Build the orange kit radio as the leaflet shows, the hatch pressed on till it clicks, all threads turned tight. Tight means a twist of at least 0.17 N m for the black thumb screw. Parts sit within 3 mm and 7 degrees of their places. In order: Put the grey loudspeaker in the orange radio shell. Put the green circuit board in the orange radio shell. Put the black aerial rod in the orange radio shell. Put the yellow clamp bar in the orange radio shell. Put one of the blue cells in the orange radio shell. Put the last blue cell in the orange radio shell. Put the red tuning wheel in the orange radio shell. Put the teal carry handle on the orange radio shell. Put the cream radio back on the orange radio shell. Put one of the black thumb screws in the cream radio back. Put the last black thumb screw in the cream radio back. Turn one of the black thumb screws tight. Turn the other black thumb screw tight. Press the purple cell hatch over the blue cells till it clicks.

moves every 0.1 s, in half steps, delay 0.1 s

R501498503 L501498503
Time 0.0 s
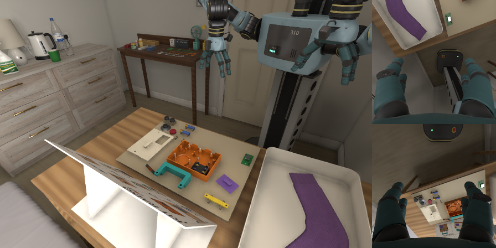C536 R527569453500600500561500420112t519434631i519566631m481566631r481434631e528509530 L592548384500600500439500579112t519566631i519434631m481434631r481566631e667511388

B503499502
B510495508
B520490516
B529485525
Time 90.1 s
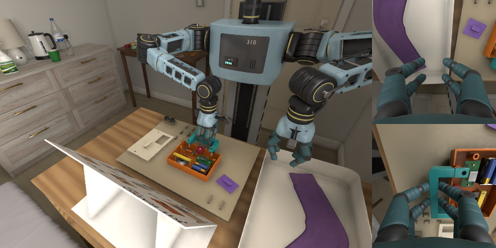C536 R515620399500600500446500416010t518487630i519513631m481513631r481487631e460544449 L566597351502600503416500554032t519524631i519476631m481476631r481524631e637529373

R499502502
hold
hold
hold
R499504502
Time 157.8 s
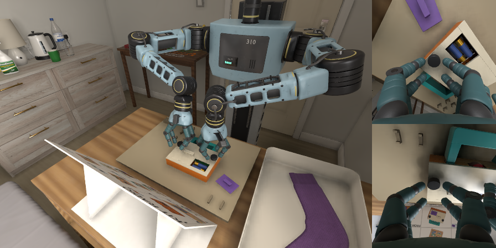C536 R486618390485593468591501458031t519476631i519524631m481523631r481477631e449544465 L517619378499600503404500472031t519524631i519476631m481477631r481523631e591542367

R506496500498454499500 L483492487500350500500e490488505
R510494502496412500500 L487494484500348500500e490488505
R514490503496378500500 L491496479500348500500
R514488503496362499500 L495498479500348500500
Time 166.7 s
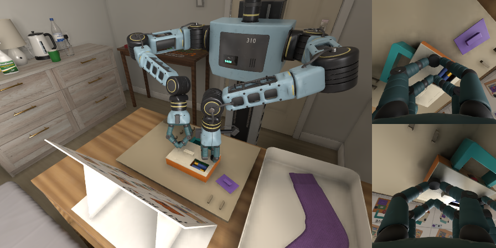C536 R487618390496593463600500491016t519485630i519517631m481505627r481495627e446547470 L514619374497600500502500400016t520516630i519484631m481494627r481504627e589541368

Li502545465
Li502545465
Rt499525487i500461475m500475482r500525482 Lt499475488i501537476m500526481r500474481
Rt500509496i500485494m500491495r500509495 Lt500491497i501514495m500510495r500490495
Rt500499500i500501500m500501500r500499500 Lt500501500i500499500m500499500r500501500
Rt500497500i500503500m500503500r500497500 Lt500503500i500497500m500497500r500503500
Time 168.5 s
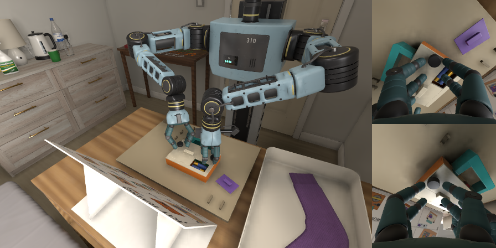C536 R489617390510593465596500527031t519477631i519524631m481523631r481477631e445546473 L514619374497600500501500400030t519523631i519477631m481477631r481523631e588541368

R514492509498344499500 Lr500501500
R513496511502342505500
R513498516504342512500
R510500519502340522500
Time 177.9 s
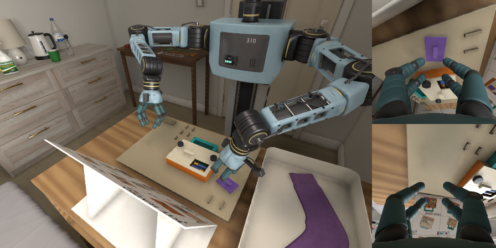C536 R459605407490593464596500473033t518475631i519525631m481524631r481476631e441543499 L526619357482596521423500436032t519524631i519476631m481476631r481524631e608548365

hold
hold
L499510502500502500500t500495500i500504500m500504500r500495500
L497522501
L497530501i500504500m500504500
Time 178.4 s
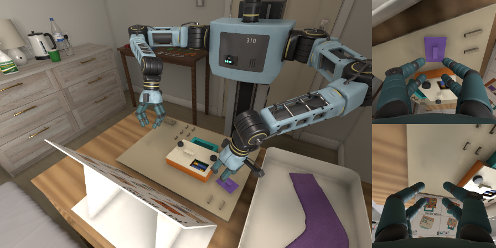C536 R459605407490593464596500473033t519475631i519525631m481524631r481476631e441543499 L526620357483596521423500436029t519522631i519477631m481477631r481522631e608549365

L498532499t500496499i500506499m500506499r500494499
L500530500t500488495i500519493m500518493r500482493
L502524501t500496499i500506499m500506499r500494499e491506501
L502516501t500503502i500496502m500496502r500504502
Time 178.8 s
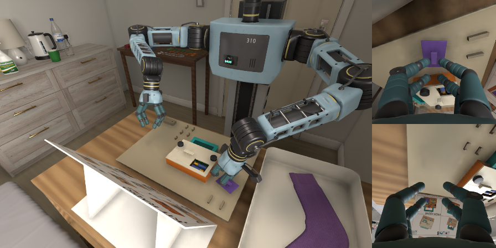C536 R459605407490593464596500473033t518475631i519525631m481524631r481476631e441543499 L525625356483596521423500436008t519513629i519489628m481488628r481511628e606551365

Lt500507503
Li500491503
Li500496501
Lt500503501r500502500
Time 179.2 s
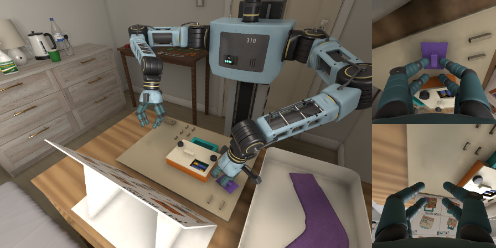C536 R459605407490593464596500473033t518475631i519525631m481524631r481476631e441543499 L525626356483596521423500436018t519517631i519482631m481482631r481518631e605551365

Lt500503501i500497501
Lt500497501i500503501m500505500r500494500
Li500504501r500495500
Lt500495500i500505500m500506500r500495500
Lt500494500i500506500m500506500r500495500
Lt500497499i500505499m500503499r500496499
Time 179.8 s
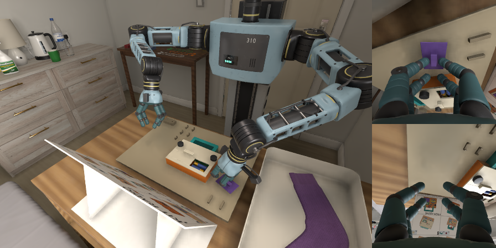C536 R459605407490593464596500473033t518475631i519525631m481524631r481476631e441543499 L525626356483596521423500436014t519515631i519484632m481486631r481514631e605551365

Lt500494498i500510497m500508497r500491497
Lt500492496i500513494m500511494r500488494
Lt500491496i500514494m500511495r500489495
hold
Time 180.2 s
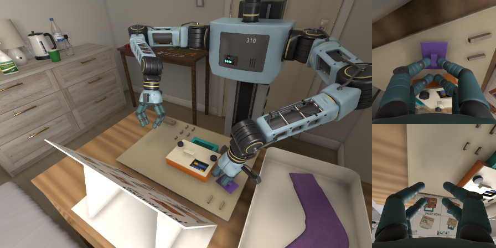C536 R459605407490593464596500473033t519475631i519525631m481524631r481476631e441543499 L525626356483596521423500436008t519512631i519488631m481493629r481506629e605551365

Lt500492497
L502498501
L502486501
L502466501
L501438503t500495498i500509497m500503499r500497499
L498418506t500497499i500505498m500500501r500500501
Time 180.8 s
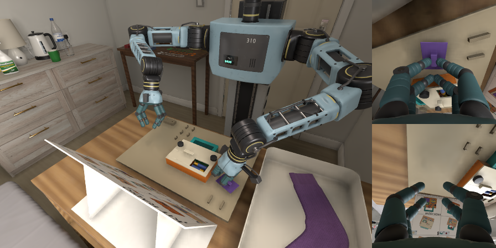C536 R459605407490593464596500473033t518475631i519525631m481524631r481476631e441543499 L525625356483596521423500436007t519511630i519488631m481494629r481506629e606551365

L487424512500494500500
L471444521500488500500t500496499i500507498m500502500r500498500
L444468537500478500500t500497499i500506498m500501499r500499499e459482502
L419486551500470500500e435484508
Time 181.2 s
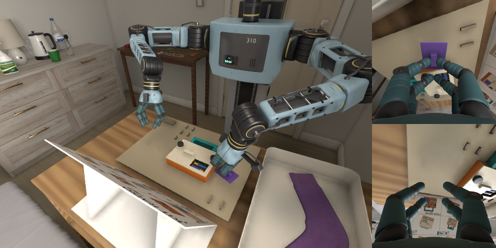C536 R459605407490593464596500473033t518475631i519525631m481524631r481476631e441543499 L523613358482596520425500434008t519512631i519487631m481493630r481507630e606546365

L405494561502466501500t500496499
L405496561502464501500
L424498551500470500500i500508497m500503499r500497499
L446500537499478502500t500495498i500509497m500504499r500496499
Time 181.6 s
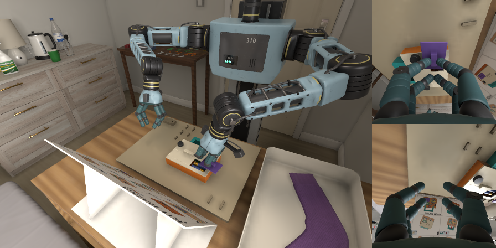C536 R459605407490593464596500472033t518475631i519525631m481524631r481476631e441542499 L509612366479596518437501423008t519512631i519487631m481493629r481507629e596544366

L468504522i500508497m500503499r500497499
L485510512499494502500t500496499i500506498m500501500r500499500
L496510505
L502510501
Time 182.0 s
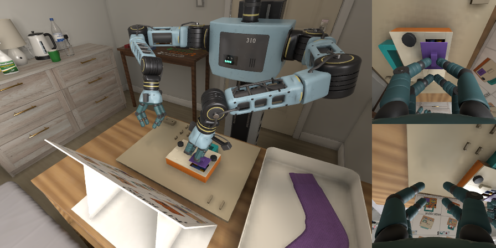C536 R459605407490593464596500473033t518475631i519525631m481524631r481476631e441542499 L502612370477596515444500417008t519511631i519488631m481493629r481507629e590545368

hold
hold
hold
L502500501
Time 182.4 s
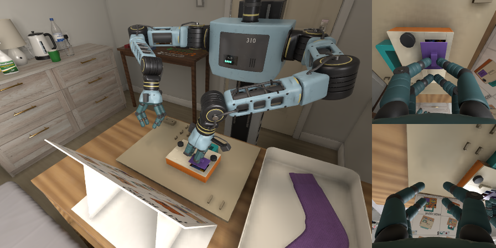C536 R459605407490593464596500473033t518475631i519525631m481524631r481476631e441542499 L502614370477596515445500417008t519512631i519487631m481493630r481507630e590545368

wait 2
L502502501
L503504499
L501508498500498500500
L501512498
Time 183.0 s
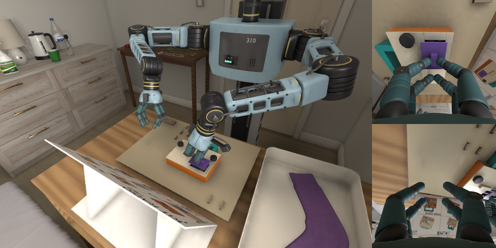C536 R459605407490593464596500473033t518475631i519525631m481524631r481476631e441542499 L502614370477596515445500417008t519512631i519487631m481493630r481507630e589546368

L501514498
L502514501
L502512501
L502510501
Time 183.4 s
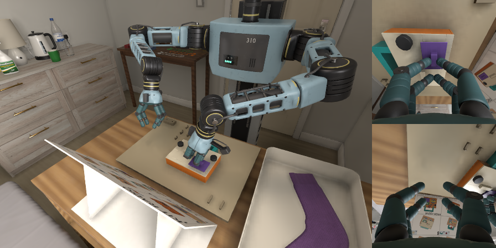C536 R459605407490593464596500473033t518475631i519525631m481524631r481476631e441542499 L502617370477596515445500416008t519512631i519487631m481493630r481507630e589547368

L502510501
L502512501
L504514501t500496498i500507497m500502499r500498499
L504518501t500495498i500508497m500503498r500497498
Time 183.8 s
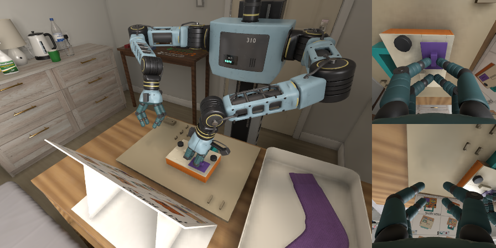C536 R459605408490593464596500473033t518475631i519525631m481524631r481476631e441542499 L501618370477596515445500416008t519511631i519487631m481493630r481507630e589548368

L502522501500500500500t500494498i500510497m500505498r500495498
L502526501t500493497i500511496m500506497r500494497
Li500512495m500507497r500493497
Lt500492497i500514495m500508497r500492497
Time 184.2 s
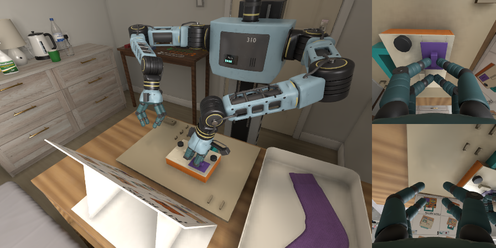C536 R459605408490593464596500473033t518475631i519525631m481524631r481476631e441542499 L501618370477596514446499416008t518511630i519488630m481493629r481506629e588548368

hold
R501500498
Lr500493496
hold
L504524501
L504526501e500506500
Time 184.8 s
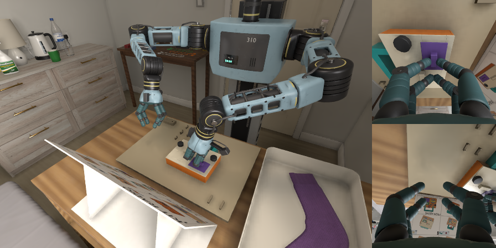C536 R459605408490593464596500473033t518475631i519525631m481524631r481476631e441543499 L501618370478597514446499416007t518511630i519487630m481494629r481506629e588548368

L504528501
L502530501
L503532499
hold
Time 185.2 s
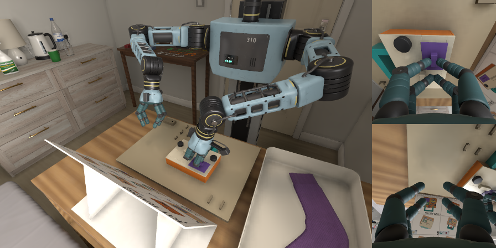C536 R459605408490593464596500473033t518475631i519525631m481524631r481476631e441543499 L502618370478597514446499416007t518511630i519488630m481494629r481506629e588547368

hold
hold
L503516499t500496499i500507498m500504498r500496498
L503496499t500501500i500501500m500499500r500499500
L504460500t500502500i500498500m500498500r500502500
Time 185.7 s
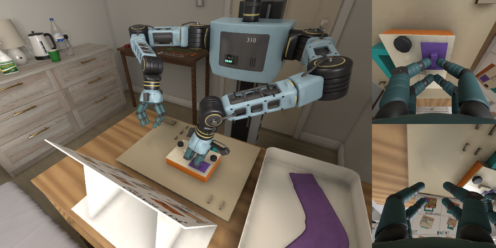C536 R459605408490593464596500473033t518475631i519525631m481524631r481476631e441543499 L501618370478597514446500416007t518511630i519488630m481494629r481506629e587547368

L511426498t500505500i500496500m500496500r500504500
L531412492t500511501i500489500m500487501r500513501e538460489
L554426486t500511501i500490501m500485501r500515501e556460487
L587456472m500487501r500513501
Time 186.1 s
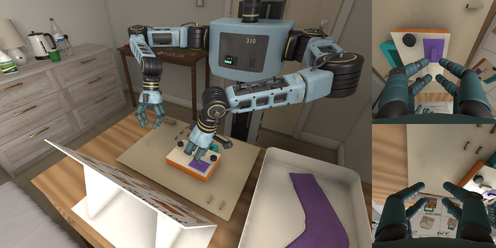C536 R459605407490593464596500473033t518475631i519525631m481524631r481476631e441543499 L504609369477596514446500416022t518519631i519481630m481486630r481514630e591544367

L614480457r500508501
L636494448i500498500m500496500
L649498444t500501500e635500499
L645500449i500499500r500502500e623498507
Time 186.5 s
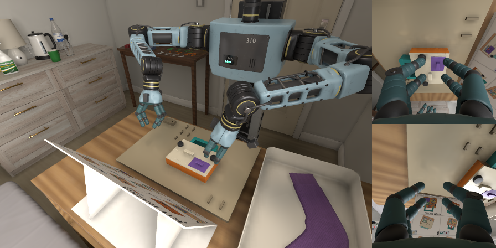C536 R459605407490593464596500473033t518475631i519525631m481524631r481476631e441543499 L521605362476596514446499416032t518524631i519476631m481476631r481524631e606541365

L630500454
L600502467r500501500
L568502476
L541502487
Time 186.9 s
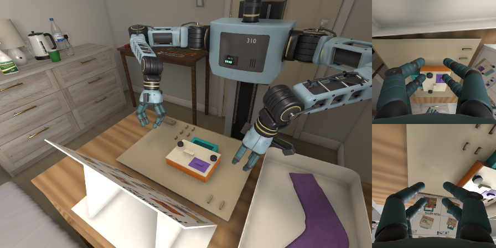C536 R459605407490593464596500473033t518475631i519525631m481524631r481476631e441543499 L540605355476596514446499416033t518525631i519475631m481475631r481525631e625541366

hold
hold
hold
hold
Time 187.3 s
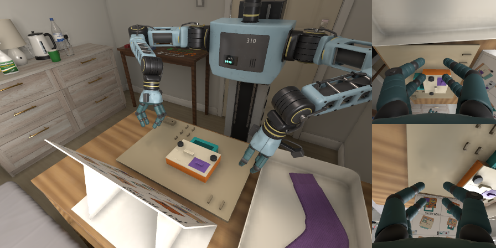C536 R459605407490593464596500473033t518475631i519525631m481524631r481476631e441543499 L544605354477596515445500416033t518525631i519475631m481475631r481525631e629541367

hold
hold
hold
hold
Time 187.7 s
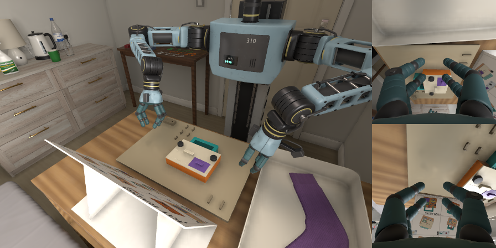C536 R459605407490593464596500473033t518475631i519525631m481524631r481476631e441543499 L544605354477596515445500416033t518525631i519475631m481475631r481525631e629541367

hold
hold
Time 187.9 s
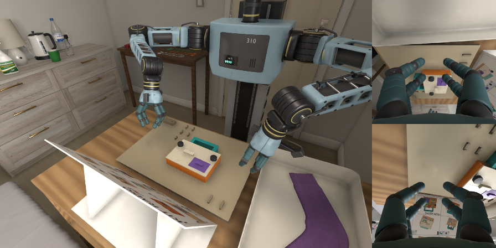C536 R459605407490593464596500473033t518475631i519525631m481524631r481476631e441543499 L544605354477596515445500416033t518525631i519475631m481475631r481525631e629541367

L502498501
done
